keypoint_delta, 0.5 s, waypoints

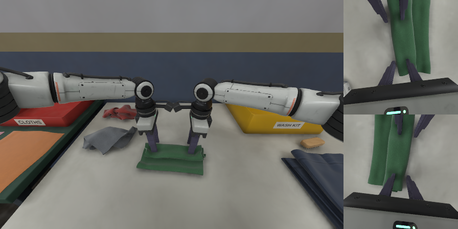R 80 422 362, -9 100 1, 5 -1 100, 40. L -71 422 371, 9 100 -1, -6 0 -100, 39. Base. Head 0 36. Camera 450, 0 58 81, 100 0 0

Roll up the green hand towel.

R500504495502501522500501477 L499504494501501522499501477 B500500500 E500500
